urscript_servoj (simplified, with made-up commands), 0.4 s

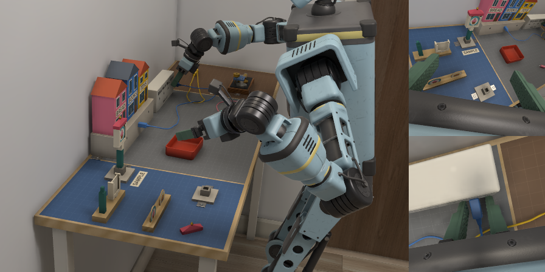R joints 74 58 -72 97 58 -66 42, 555 -360 55, 45 -1 -89, -1 -100 0, 27. L joints -22 49 74 119 -67 87 -28, 278 495 273, 68 -54 -50, -56 -82 12, 110. Torso joints 505. Base. Camera 41 1706 836, 16 -89 -43, -98 -21 7
right: servoj([1.2977, 1.0134, -1.2618, 1.6896, 1.0146, -1.1520, 0.7328])
right: rq_move(192)
left: servoj([-0.3761, 0.8586, 1.2940, 2.0824, -1.1660, 1.5211, -0.4815])
left: rq_move(0)
set_torso([0.505])
set_base([0.000, 0.000, 0.0000])

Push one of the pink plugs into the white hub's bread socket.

right: servoj([1.3191, 1.0437, -1.2441, 1.7557, 1.0418, -1.1922, 0.7248])
left: servoj([-0.3762, 0.8579, 1.2954, 2.0834, -1.1655, 1.5217, -0.4811])
